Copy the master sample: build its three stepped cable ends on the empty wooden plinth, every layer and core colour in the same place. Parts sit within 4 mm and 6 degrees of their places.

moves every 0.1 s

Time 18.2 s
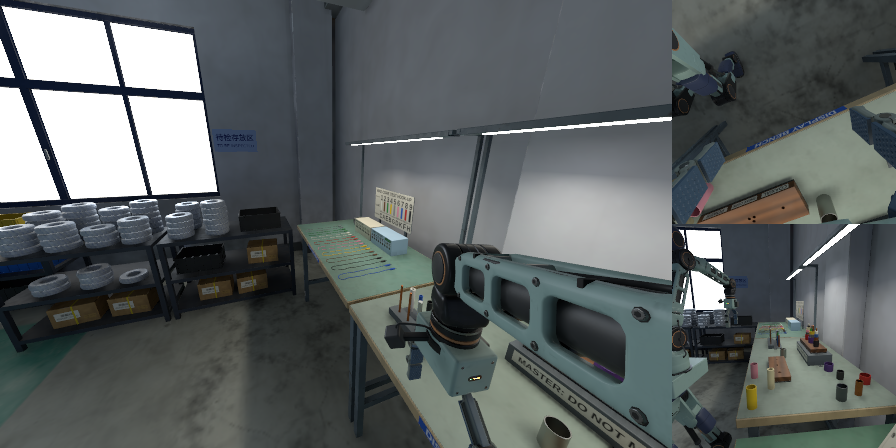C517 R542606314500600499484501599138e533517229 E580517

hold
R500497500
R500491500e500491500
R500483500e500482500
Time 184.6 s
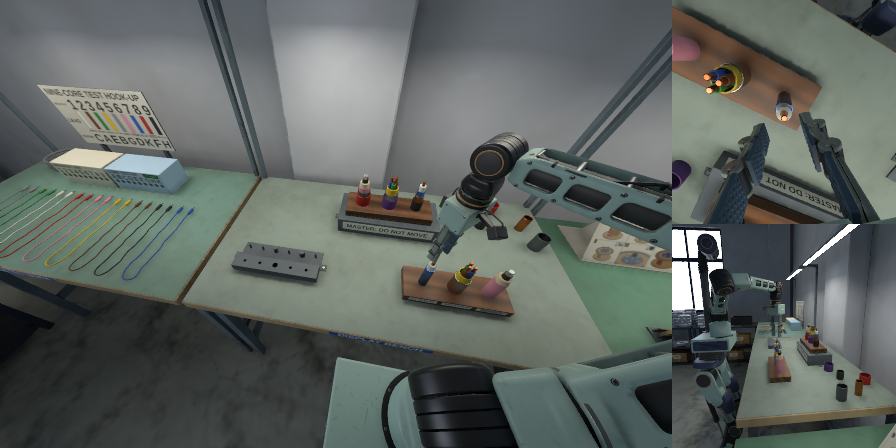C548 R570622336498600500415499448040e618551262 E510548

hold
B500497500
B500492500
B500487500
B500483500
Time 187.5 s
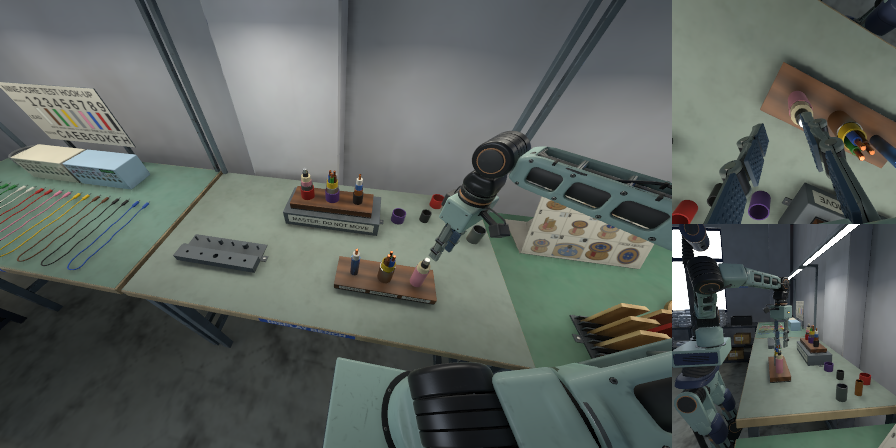C548 R573622339498600500415499448047e618551263 E510548

R535502527
R540504531e503512513
R543508533e504516516
R542513532e503515517
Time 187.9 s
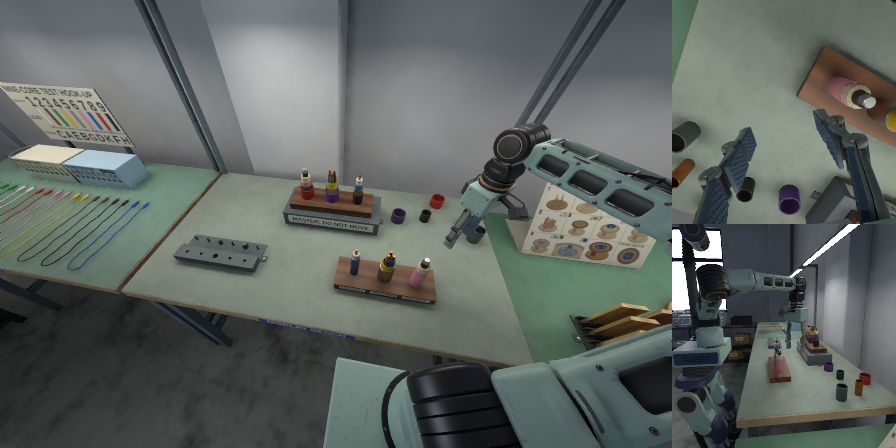C548 R591625352497600500415497448072e619556268 E510548

R541516532e501515519
R542516532e500515520
R542516532e499516522
R541517532e498517524
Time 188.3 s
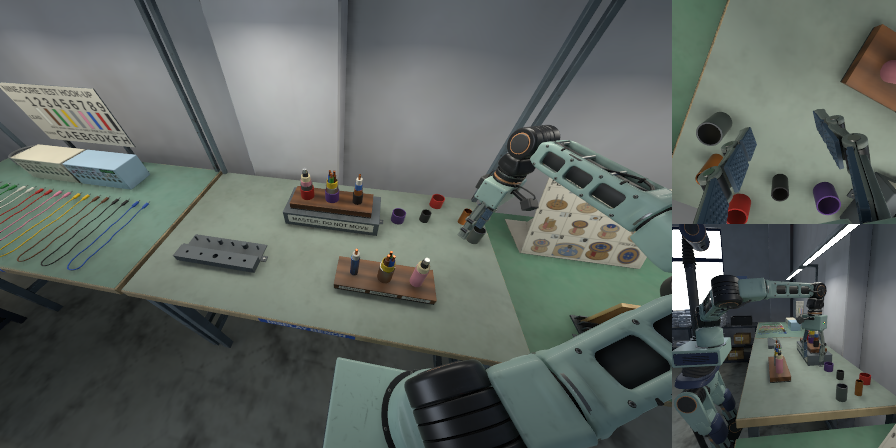C548 R609633365497600499415497448072e620563277 E510548

R542517532e496518527
R542517532
R541517532
R539516531501500498500
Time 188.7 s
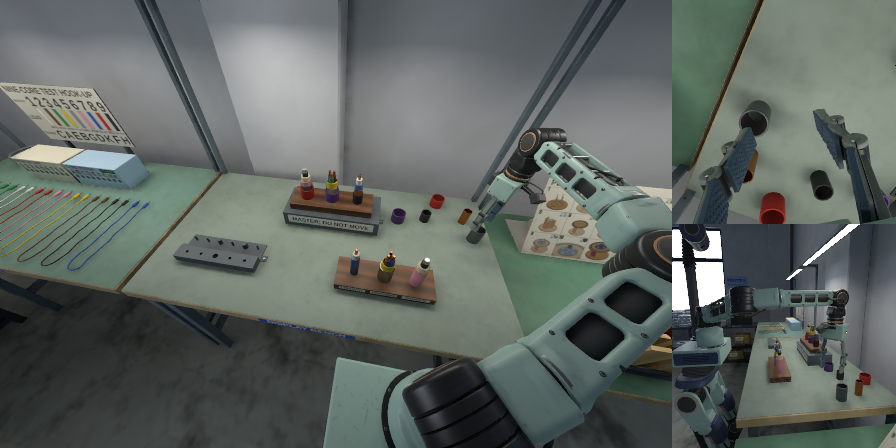C548 R627640378497600499415497448072e617571290 E510548

R534514527
R526510520
R514505511
hold
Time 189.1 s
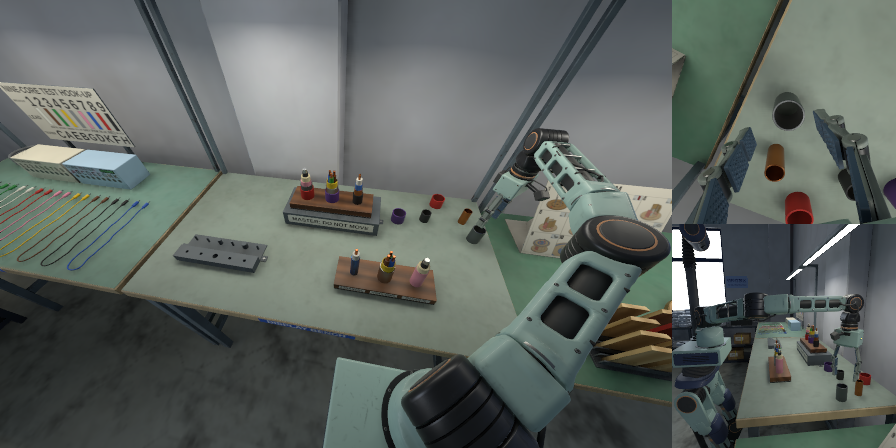C548 R636644385498600499415498447072e611575302 E510548

R501500501
hold
R500502501
R497509499
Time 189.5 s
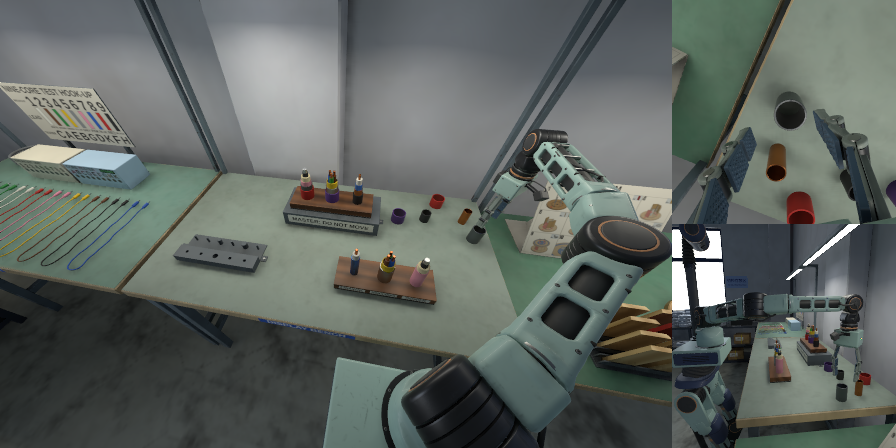C548 R636645385499600500415499448072e611575302 E510548

R494519497e507512494
R495526497500501500500
R498528499
R500524500
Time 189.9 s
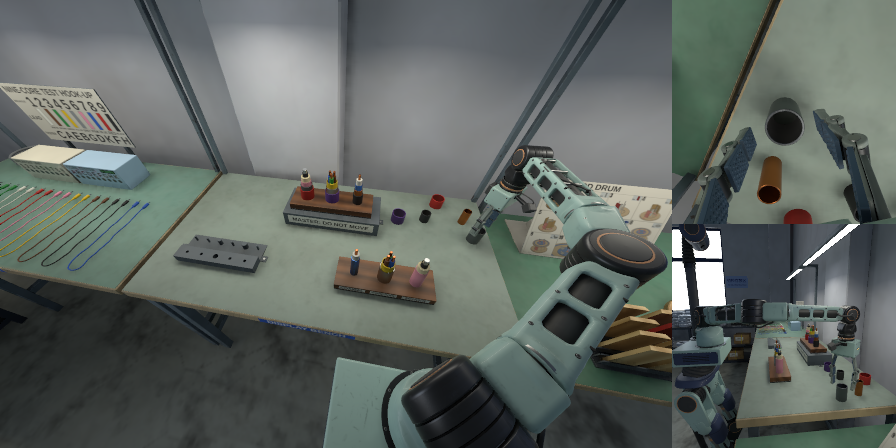C548 R634656384499600500414499448072e613581300 E510548

R500518500
R500514500
R500511500
hold
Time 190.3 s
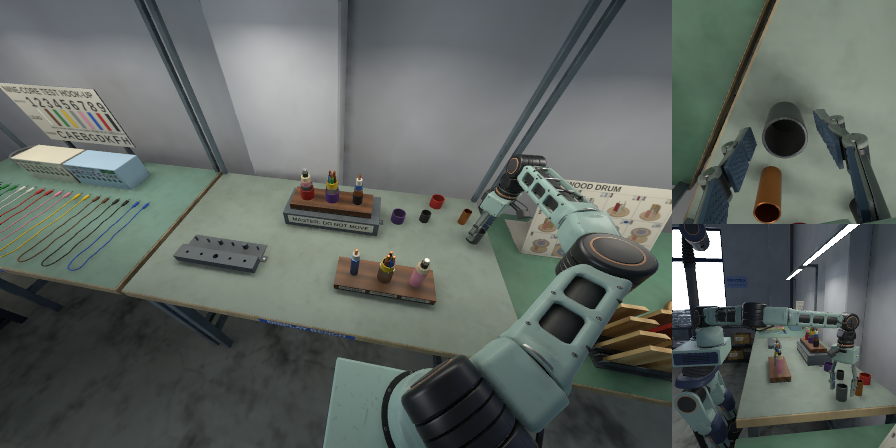C548 R634662384499600500414499448072e613584300 E510548

R500501500
hold
hold
R500500500500500500464
hold
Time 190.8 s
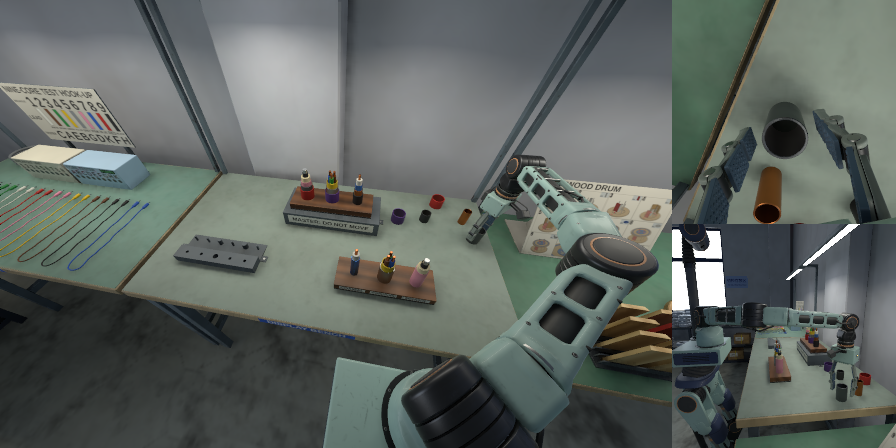C548 R634662384499600500414499448068e613584300 E510548

hold
hold
hold
hold
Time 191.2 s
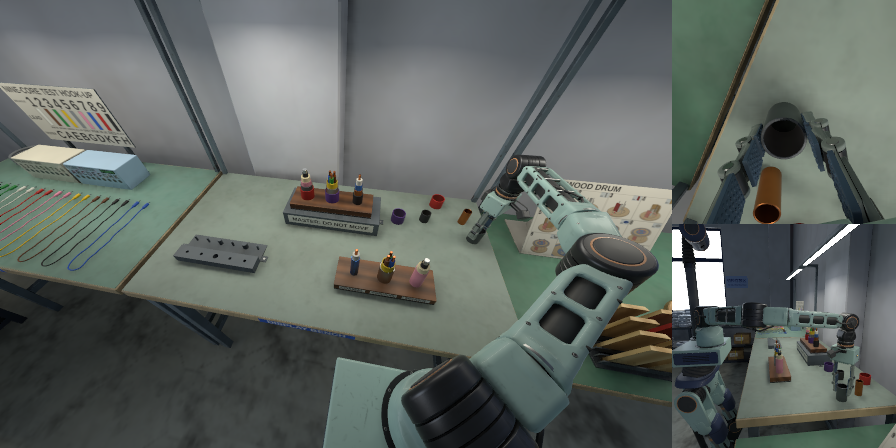C548 R634662384499600500414499448045e613584300 E510548

R498493499
R494479496
R484469489e508483483
R472467480
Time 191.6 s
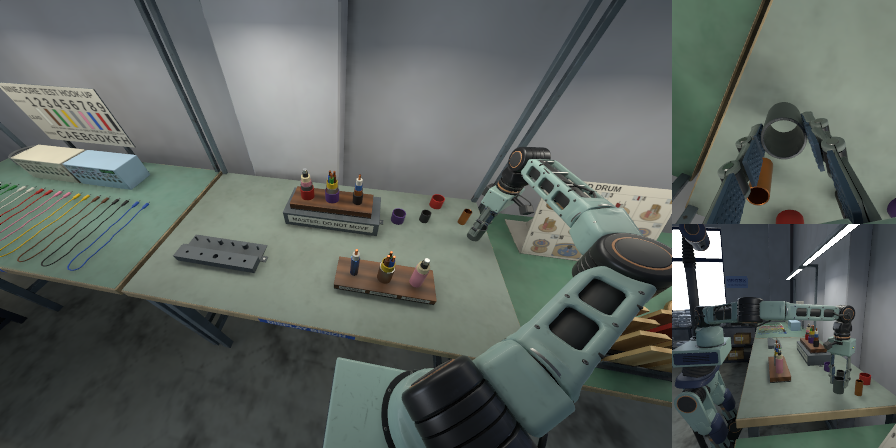C548 R629653381499600500414500448045e615579296 E510548

R463469474
R460470471
R459471471e506479474
R460472472e504482477
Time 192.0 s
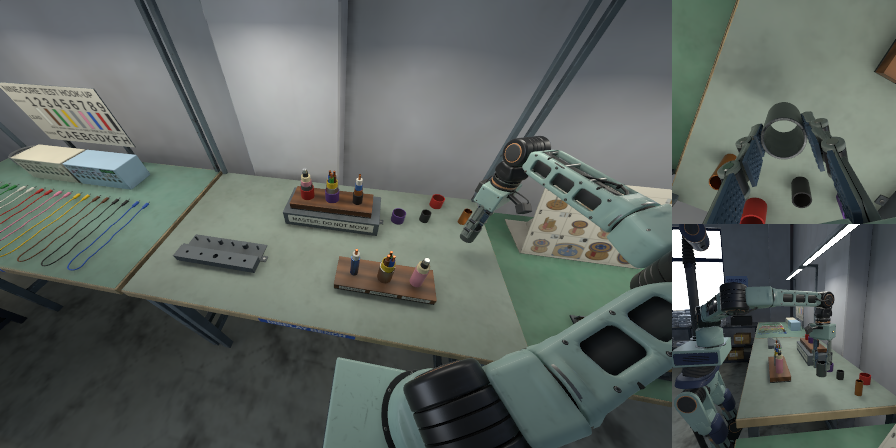C548 R612639369500600501414500448045e619568283 E510548

R460472472e502482480
R460471472
R460472472
R459471472
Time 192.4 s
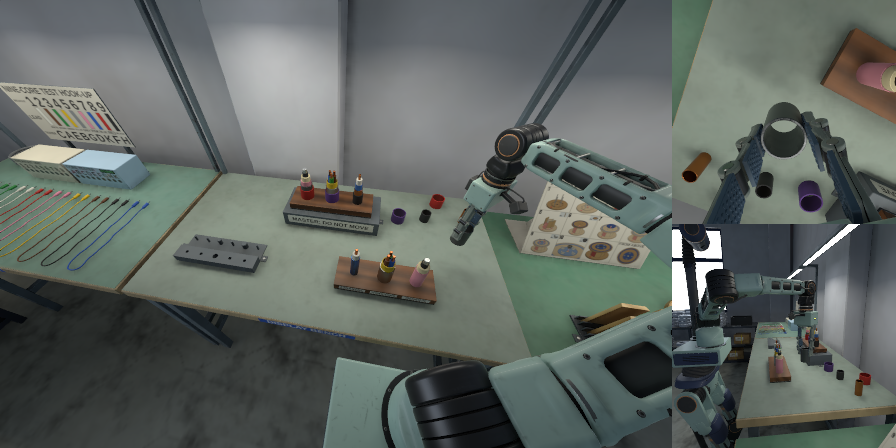C548 R594627357500600501414500448045e619559274 E510548

R459472471e496481485
R459472471e496483487
R459477471e495484489
R457483470e494484490
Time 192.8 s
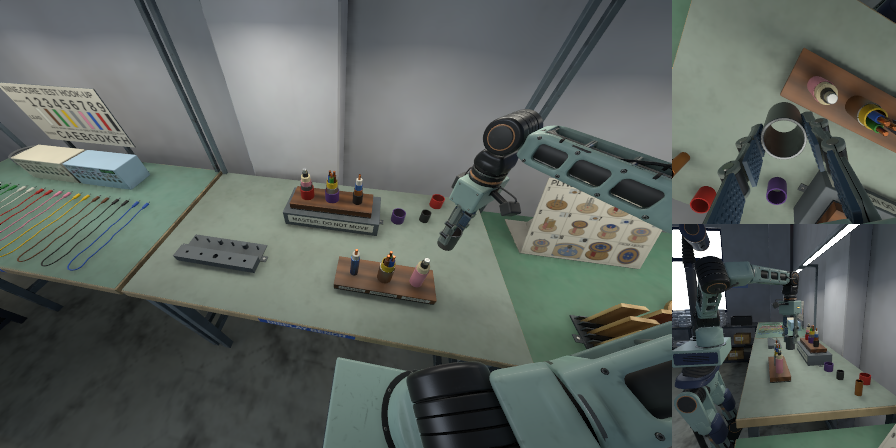C548 R576616345500600501414500448045e617550267 E510548

R460490472e494487493
R467494478e496490496
R478497485e497495498
R490498493
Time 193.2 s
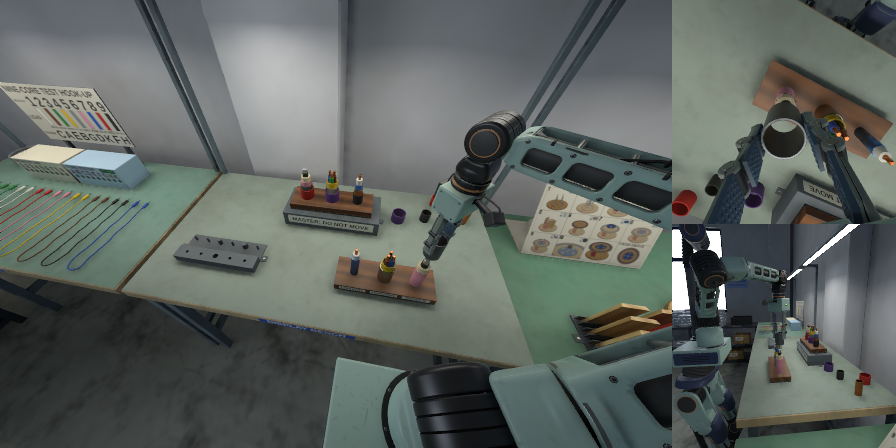C548 R564614336500600500414500448045e615545265 E510548

hold
hold
hold
hold
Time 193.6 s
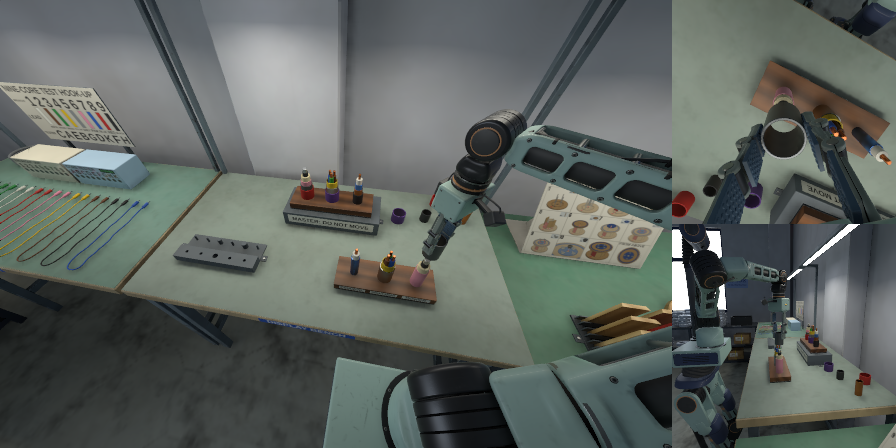C548 R564613336499600500414499448045e615546265 E510548

R500512501501500500500
R501524501
R501529500
R500529500e507513504
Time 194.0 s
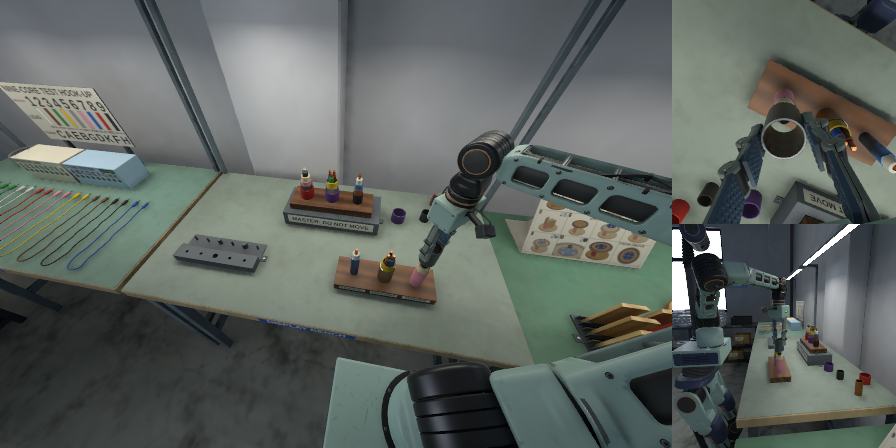C548 R564624337499600500414499448045e616548265 E510548

R500526500
R500522500
R500516499
R500512500
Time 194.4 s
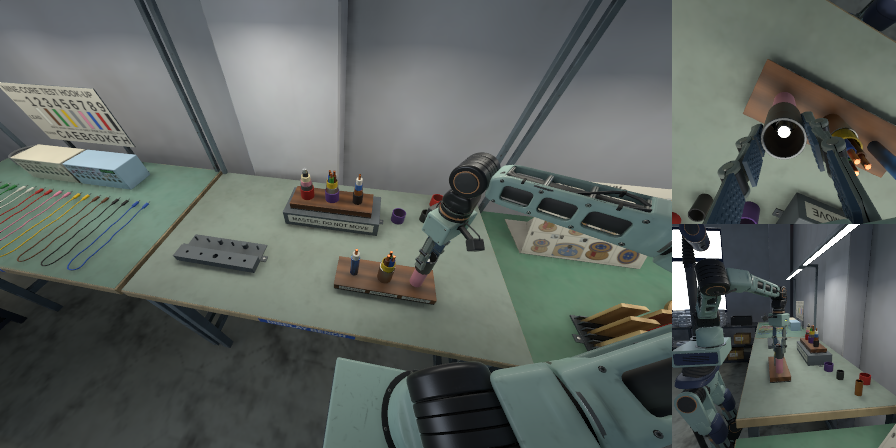C548 R564633337499600500414499448045e618552267 E510548

R500513500
R500516500
R500522500e504512505
R500527500e505515506
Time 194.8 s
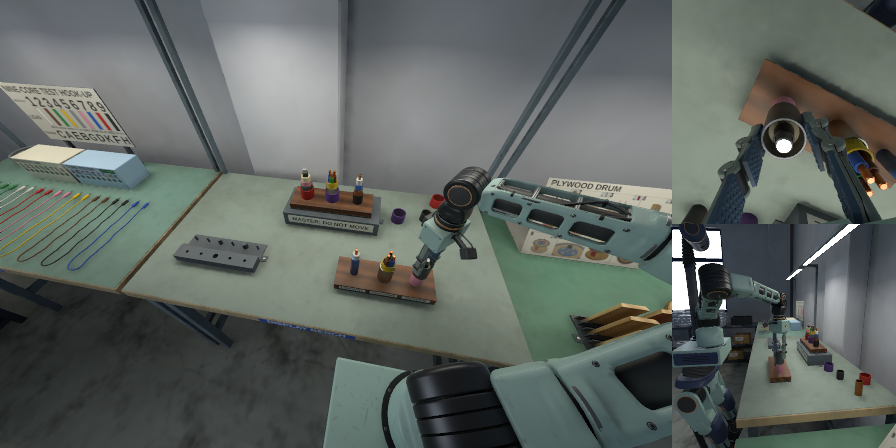C548 R564640337499600500414499448045e619556269 E510548

R500529500e504514506
R500527500e504512505
R500520499
R500513499500500500514
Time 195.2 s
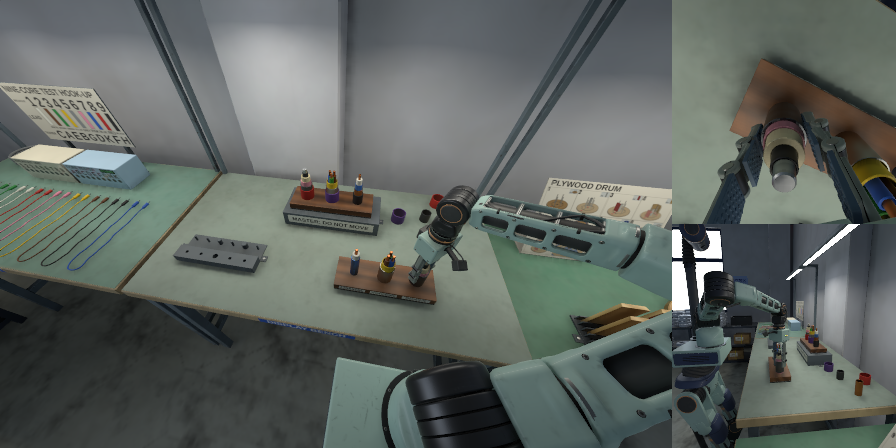C548 R564652336499600500414499448045e620561272 E510548

R500506500
hold
R500500500
hold
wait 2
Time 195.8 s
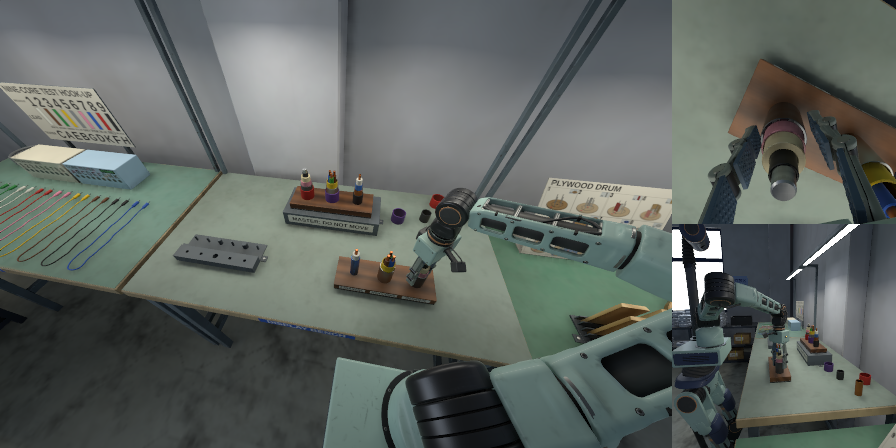C548 R564653336499600500414499448059e621562272 E510548

R500486501
R500472501e497487493
R500464500e496485492
R500461500500500500521e496484491
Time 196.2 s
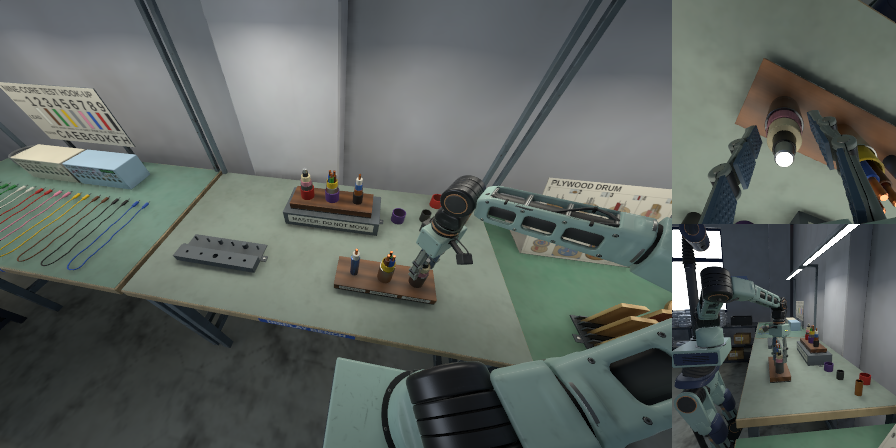C548 R564643337499600501414499448059e619557270 E510548

R500459500e494483492
R502459503e494484494
R508465516501503500500e494489501
R515474532502506500500e495494510
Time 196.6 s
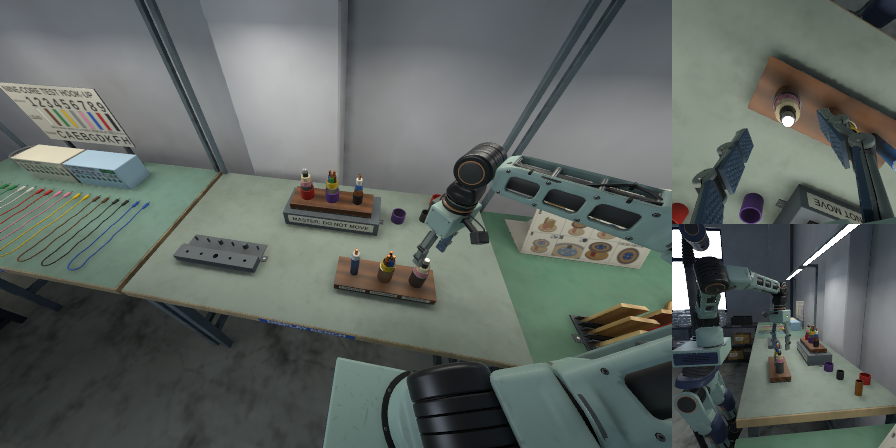C548 R566626340499600502413500450080e617550267 E510548

R520487543503509501500e496499517
R523498548505511501500e497504519
R524507549506512501500e498509520
R524512549506512500500e498511522
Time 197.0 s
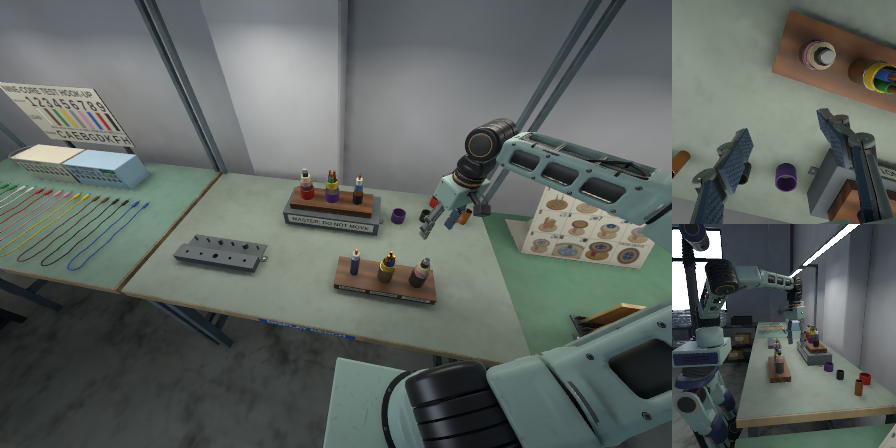C548 R576624359498600508407501464080e616552276 E510548

R523514548506511500500e498512523
R523515549506511500500e497514523
R523515548506511500500e496515523
R524516549507512500500e495515524
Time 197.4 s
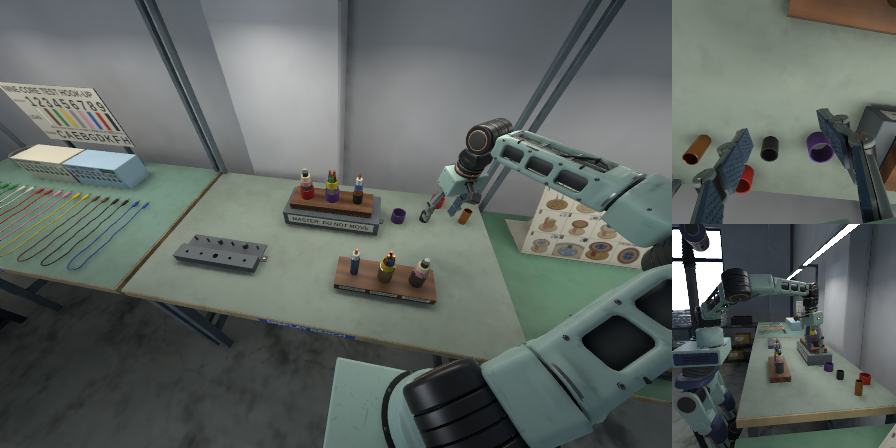C548 R586630380499599514402502480080e614558287 E510548

R524515548507512500500e494515524
R523515548507511500500e492517525
R523516548506511500500e490519526
R524516549506512500500e487519528
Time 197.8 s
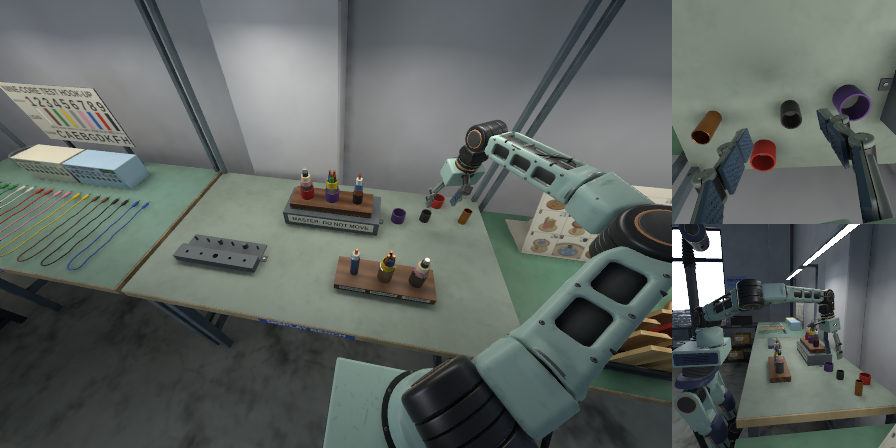C548 R597637401501598522400502498080e610566299 E510548

R524516549507512500500e485519528
R523515548507511500500e481519531
R523515548506511500500e475521533
R522514547506511500500e470522534
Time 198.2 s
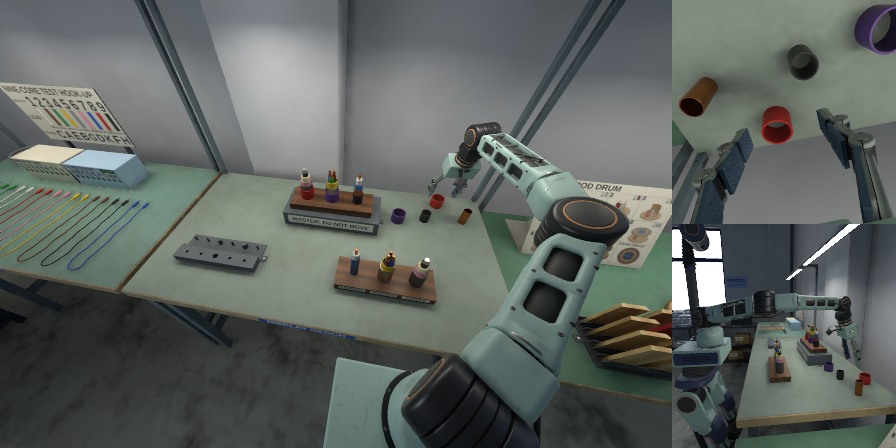C548 R607644421504596529401499515080e601575314 E510548

R519513539505508499500e468520533
R514510530504505499500e468516528
R508506517e480510516
Re495505505
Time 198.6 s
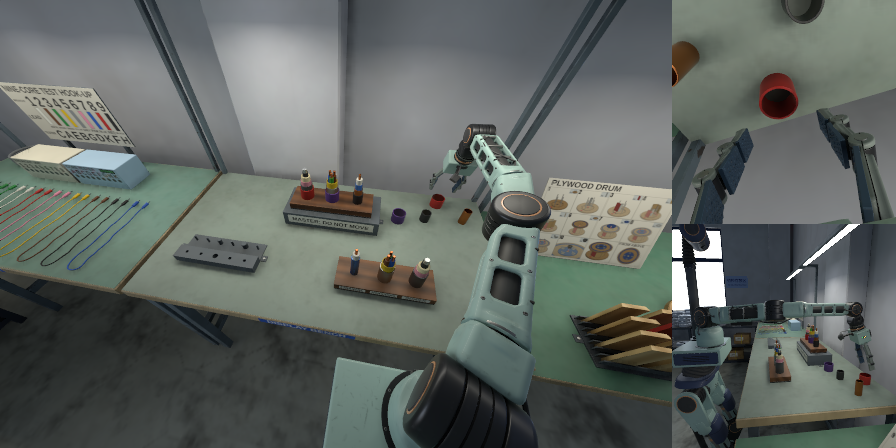C548 R613649434506595532403498523080e588582326 E510548

hold
hold
hold
hold
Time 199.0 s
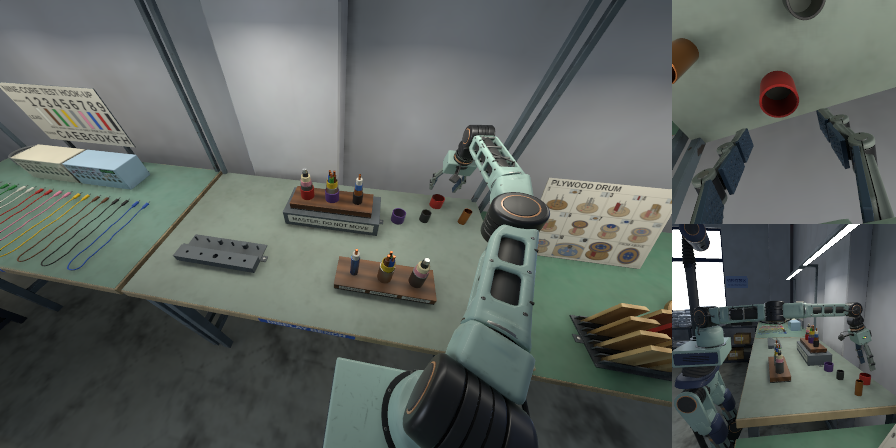C548 R614649434507594533403499523080e588583326 E510548

R500510500
R500521499
R500528499
R501527499500501500500
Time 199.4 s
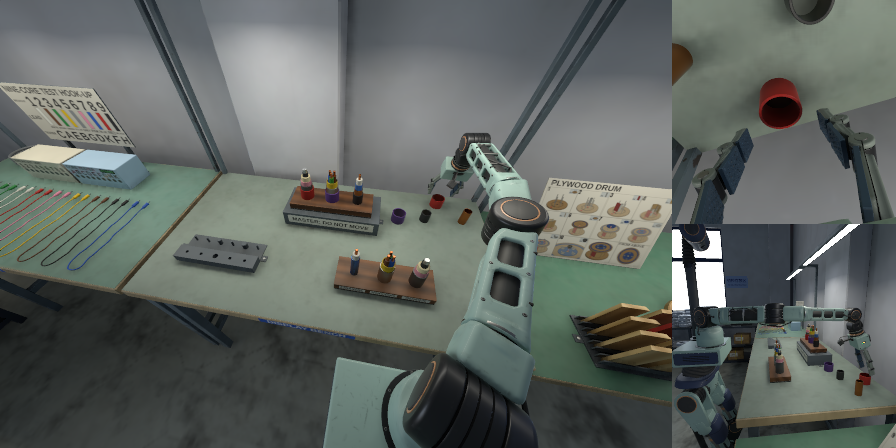C548 R613656434507594533403499523080e589586325 E510548

R500523500
R500519500
R500514500
R500510500
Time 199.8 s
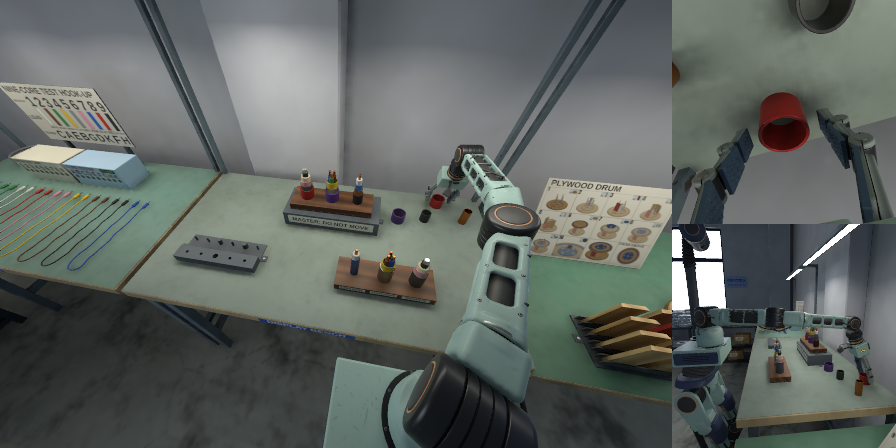C548 R614665434507594533403499524080e589590325 E510548

R500506500
hold
hold
hold
R500500500500500500464
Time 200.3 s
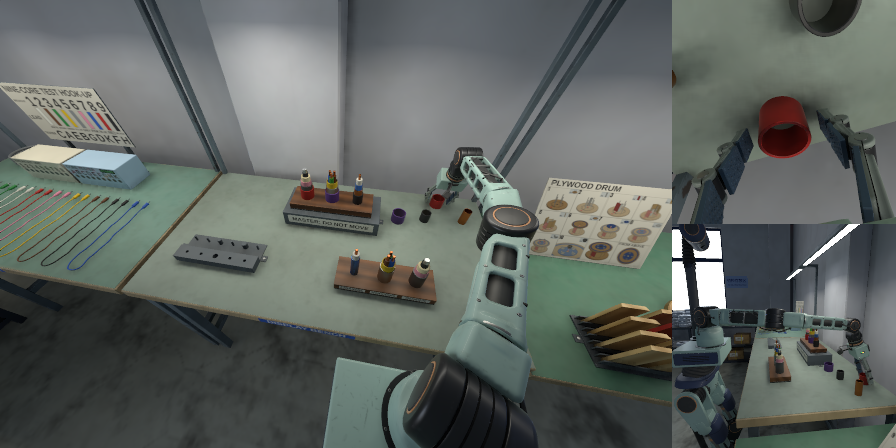C548 R614666434507594533403499524080e589591325 E510548

hold
hold
hold
hold
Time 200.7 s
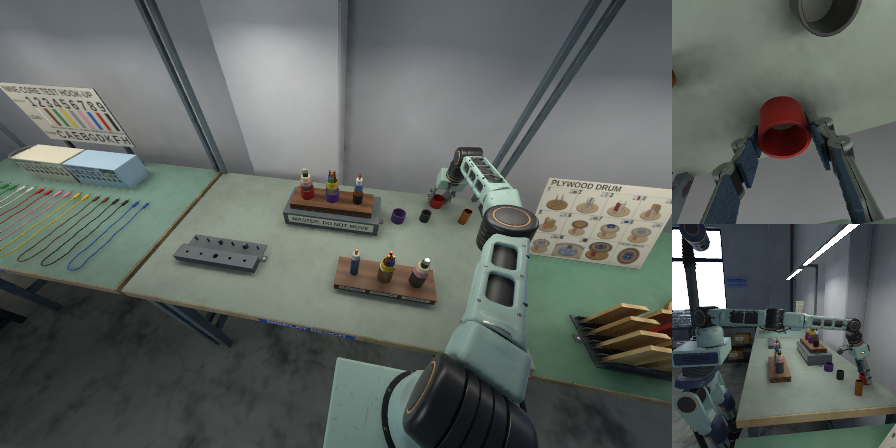C548 R613666434507594533403499524053e589591325 E510548

hold
hold
hold
R499492498
R498478496
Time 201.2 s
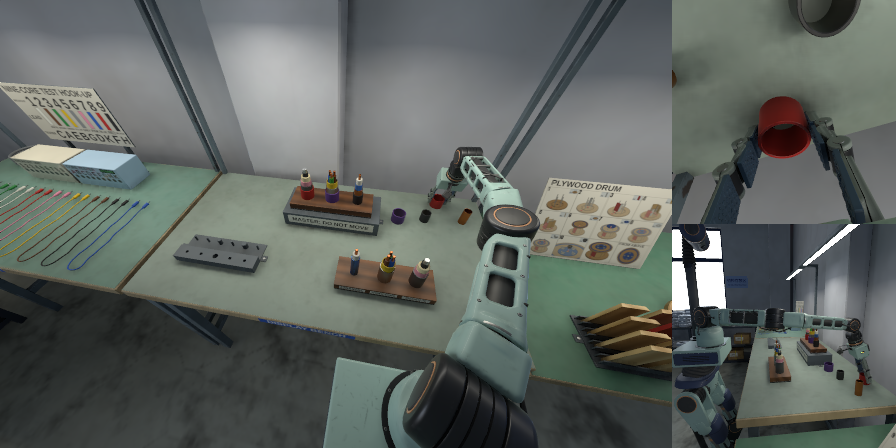C548 R613665433507594533403499524053e590590325 E510548

R495465488500498500500
R489459476500494500500e533471471
R484464464500491500500e539472461
R481471456499488501500e537476455
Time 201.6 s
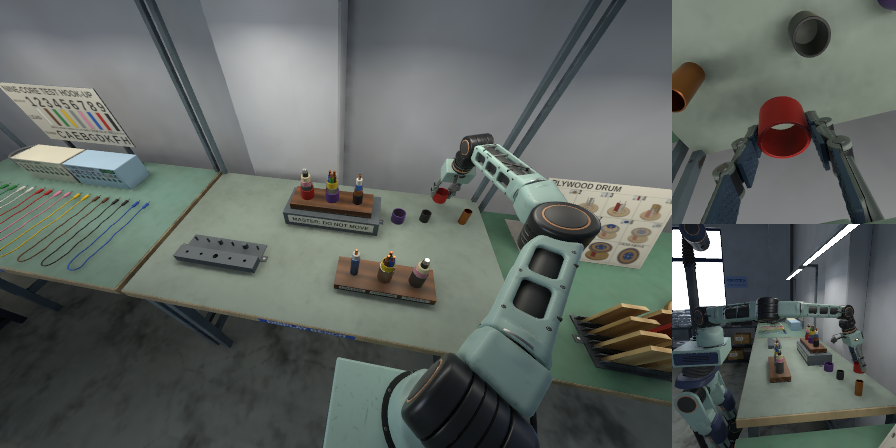C548 R609649424506594534401500517053e603578313 E510548

R478478452499487501500
R478481452499486501500
R477482451498486502500e522485458
R477481451498486502500e518488461
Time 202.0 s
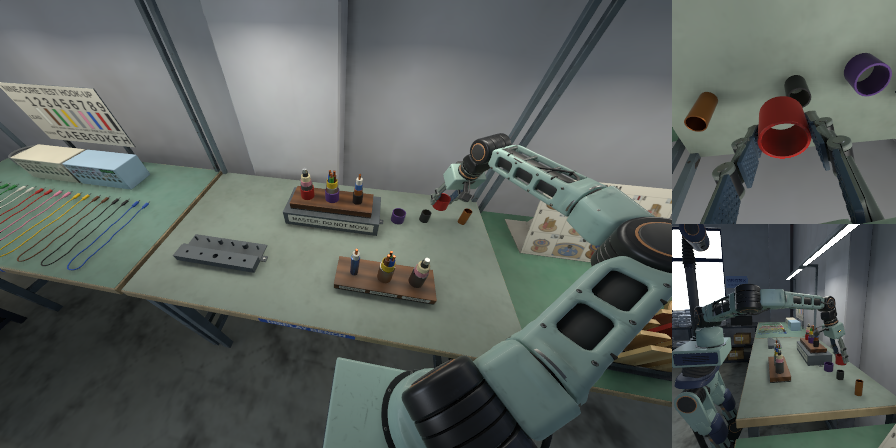C548 R599640404499594535400500497053e615568293 E510548

R477482451498486501500e515487460
R477481451499486501500e512487461
R477482452499486501500e510490463
R477482451498486501500e508492463
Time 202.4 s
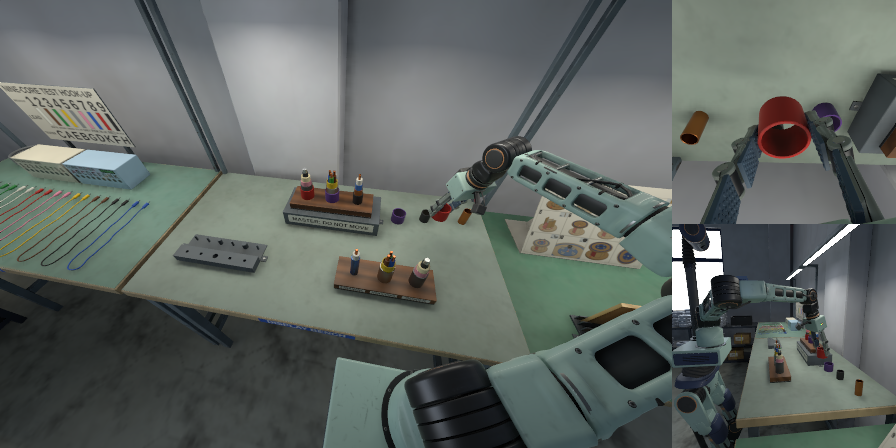C548 R589632383492594534403500477053e620563275 E510548

R477482451498486501500e506493464
R477481451499486501500e505495463
R478481451499486501500e504497464
R478482451499486500500e503500465
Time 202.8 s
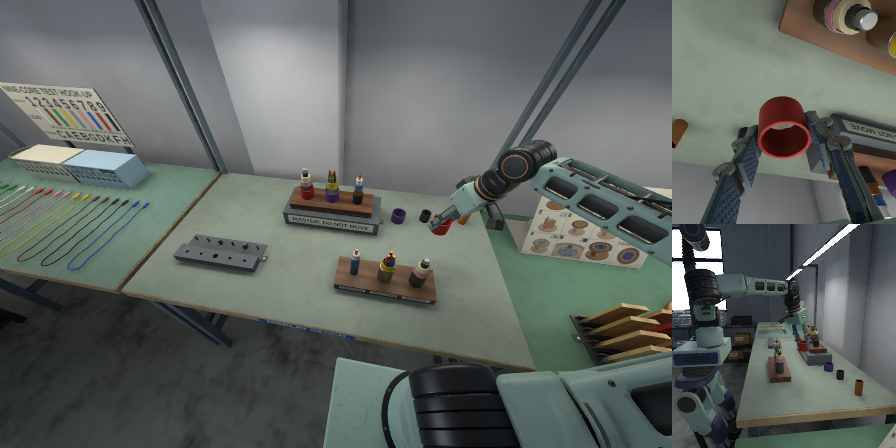C548 R579623361485594532409500458053e622560258 E510548

R477485452499486501500e502502467
R477490451499485501500e501505468
R479493455499487501500e501507471
R483495463499491501500e500506476
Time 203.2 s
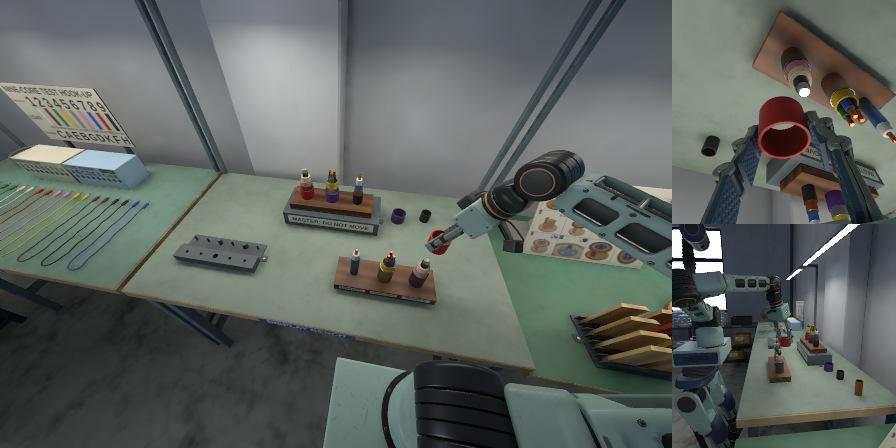C548 R569618341479594529420500441053e623561243 E510548

R489497476e499504485
R495499490499498501500
hold
R500500501
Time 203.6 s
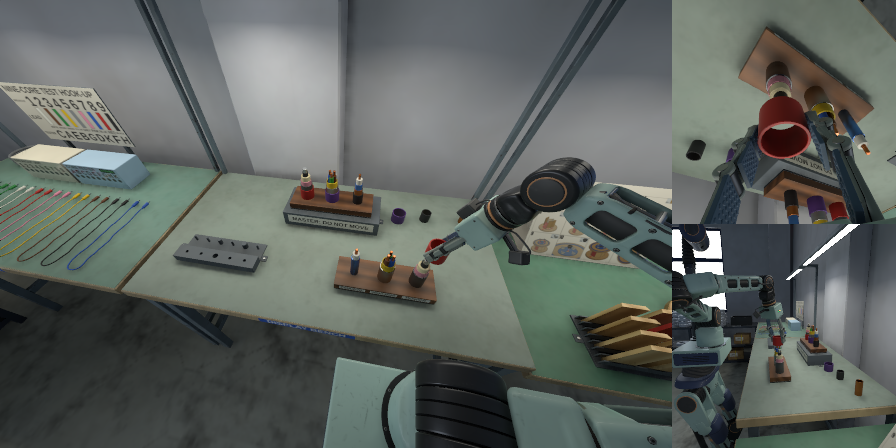C548 R566617334478594527422499437053e622562239 E510548

hold
R498505502
R495515506501500500500
R494525508
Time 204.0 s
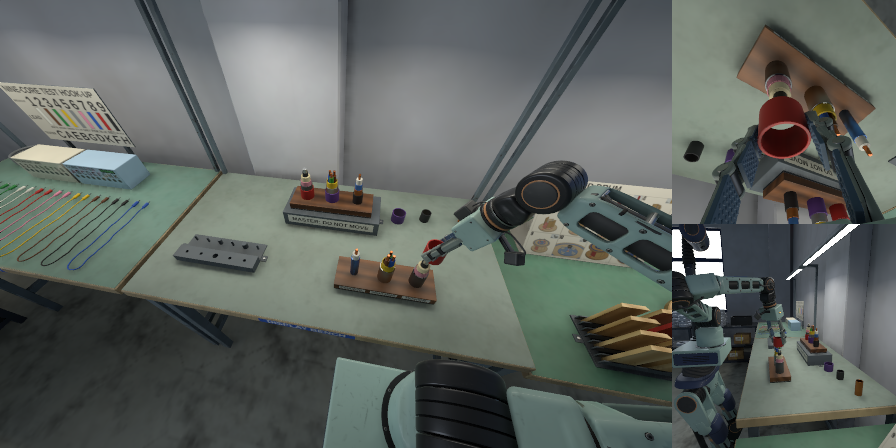C548 R565621336477594527422499437053e623563240 E510548

R496529504
R499530500e505514500
R501530499e505517500
R501527500
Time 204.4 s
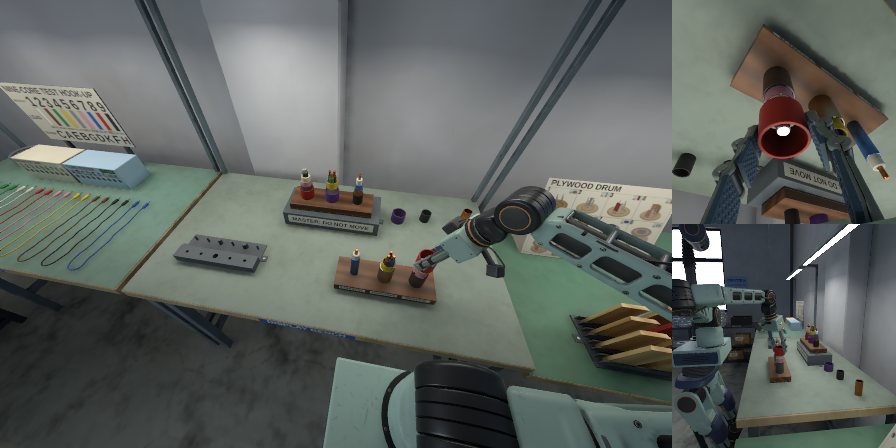C548 R564634337477593527422499437053e625569242 E510548

R500522500
R499516500
R500512499
R500513500
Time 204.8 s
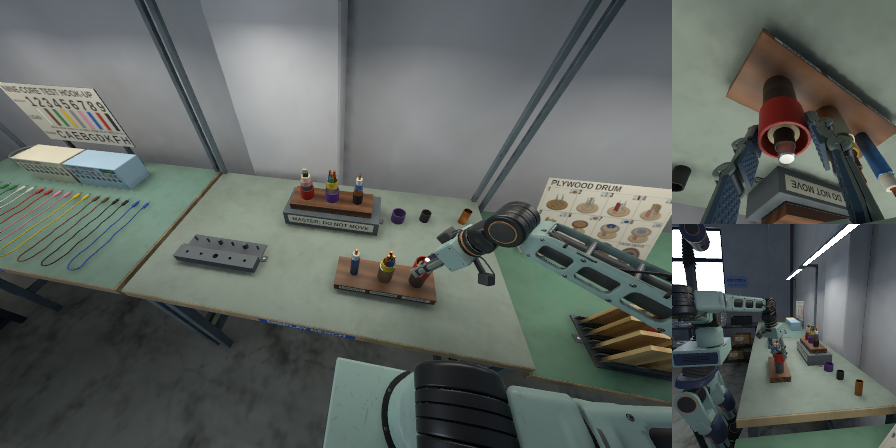C548 R564642337477594527422500437053e625571243 E510548

R500519500
R500524500e503513502
R501527500e503517503
R501524500
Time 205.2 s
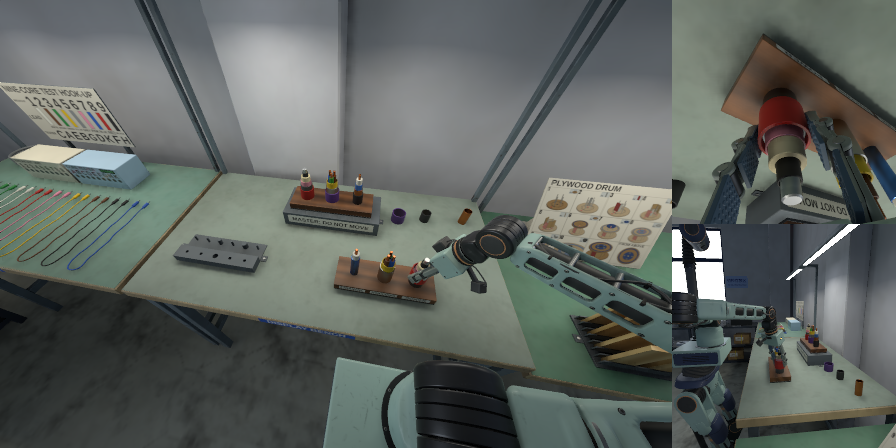C548 R564652337477593527422499437053e626576244 E510548

R500517500
R500510499500500500514
R500504499
R500501500
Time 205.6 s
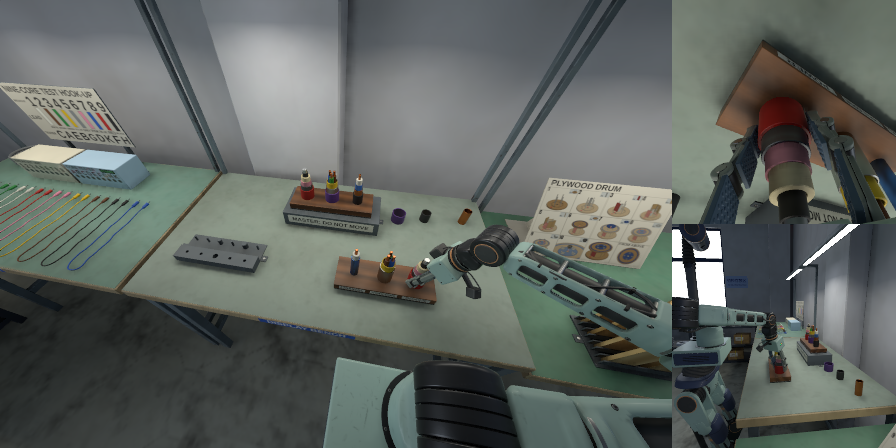C548 R564657337477593527422499437060e627579244 E510548

hold
hold
hold
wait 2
R500486500
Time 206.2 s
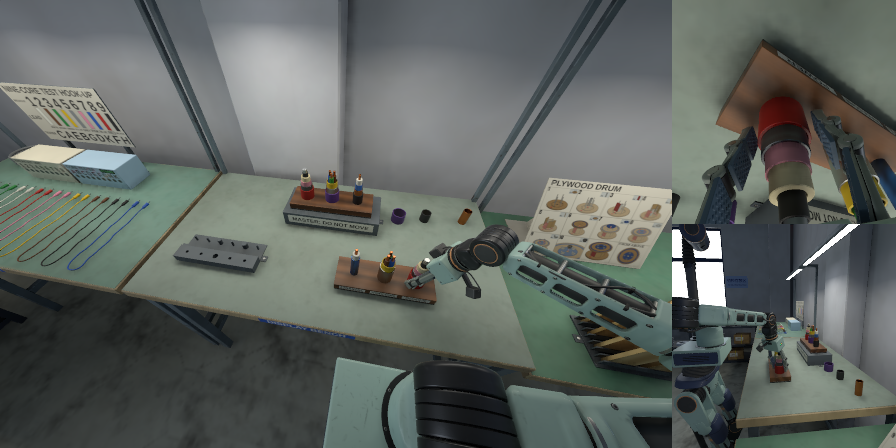C548 R564657337477593527422499437067e627579244 E510548

R500472501
R500464501e497484497
R500462501e497485496
R500461500500500500500e496484496
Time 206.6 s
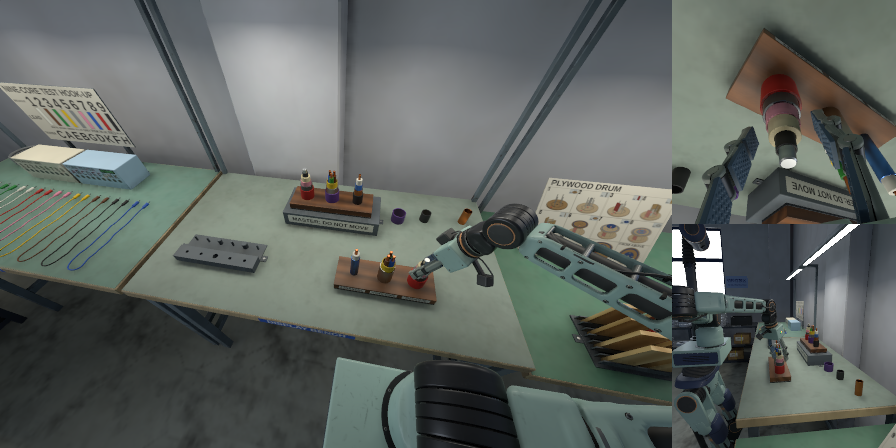C548 R564641337478593527422500437067e625571243 E510548

R500461501500500500514e496484498
R499458506e496483504
R500459514499500500500e495480515
R500474531497500498500e495480537
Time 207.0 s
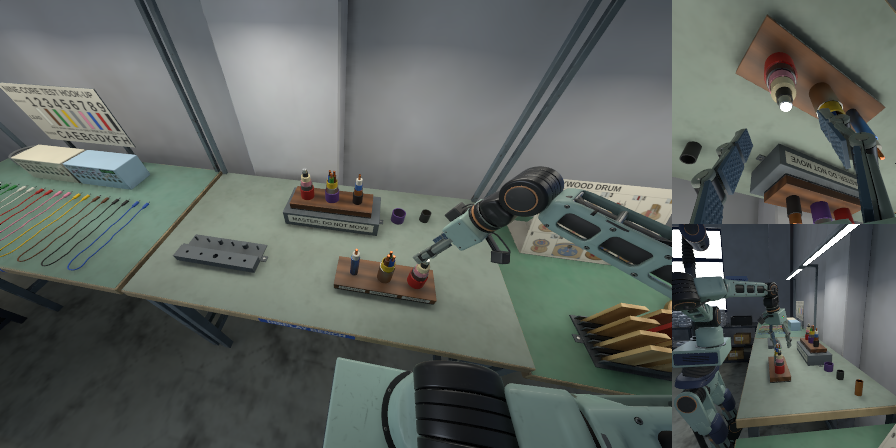C548 R565623341478594527422500438081e623563245 E510548

R500492547495500496500e493483559
R500507554494500495500e490488566
R500515552495500495500e486494563
R500519551495500495500e484500560
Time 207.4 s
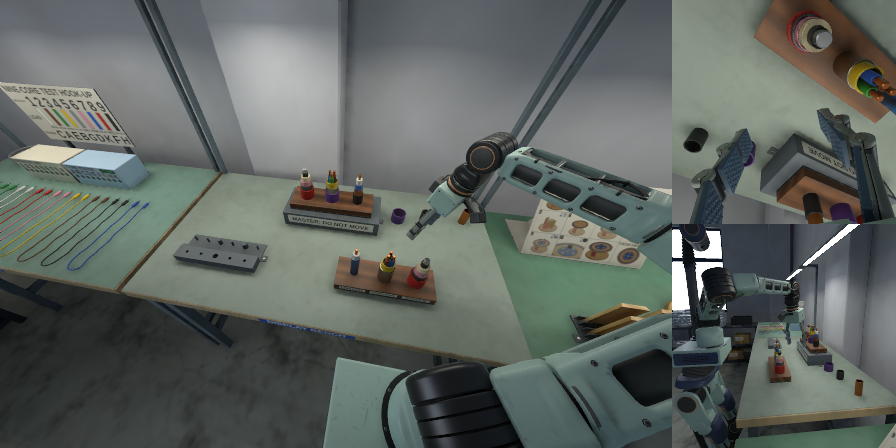C548 R565627363484597517422498437081e619558272 E510548

R501521551495500495500e481505558
R501522551495500495500e478508556
R501522551496501495500e475511554
R501521550496501494500e471513552
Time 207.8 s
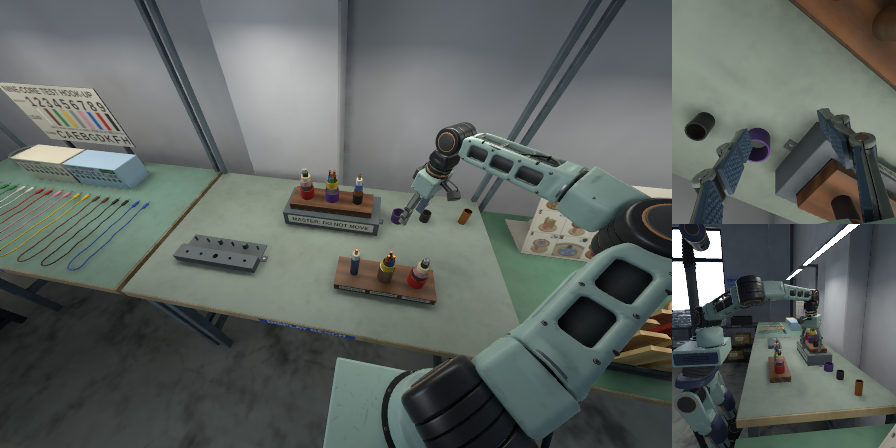C548 R565636385490599508422497437081e610562297 E510548

R501522550496500494500e467516550
R500522551496500495500e462518548
R501521548496500495500e458520545
R501517540498500495500e462518536
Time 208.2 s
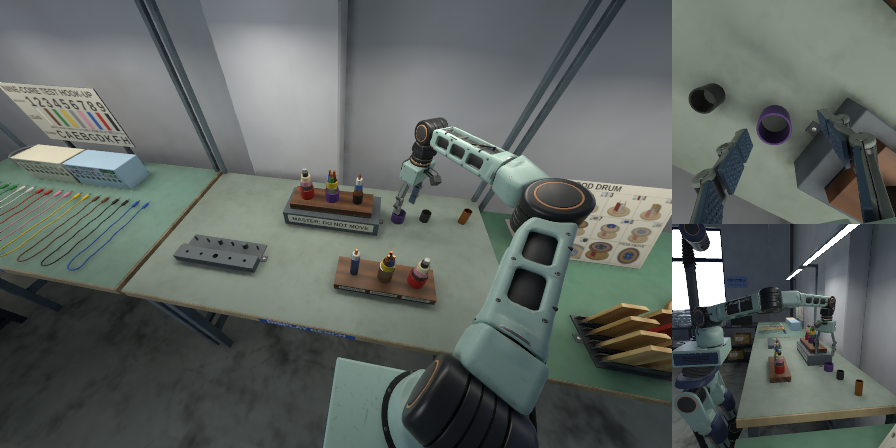C548 R566645406497600499422497437081e593570319 E510548

R500514530499500496500
R501508517
hold
hold
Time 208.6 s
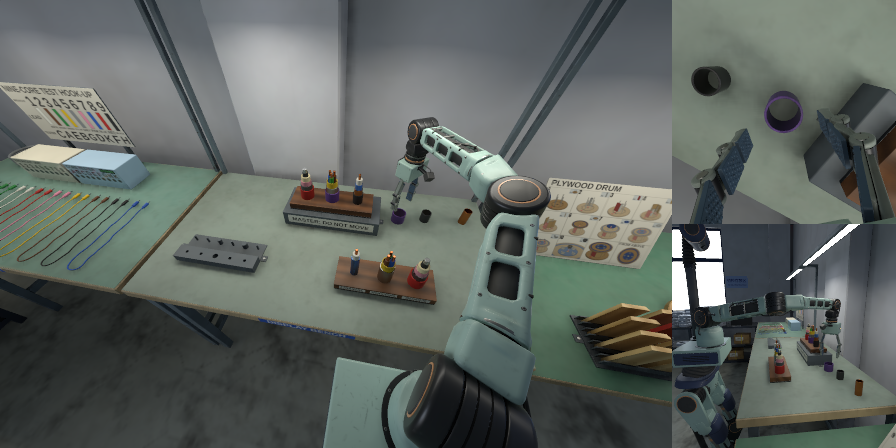C548 R566648412499600499422499437081e584574327 E510548

hold
R501511500
R501521500
R501527500
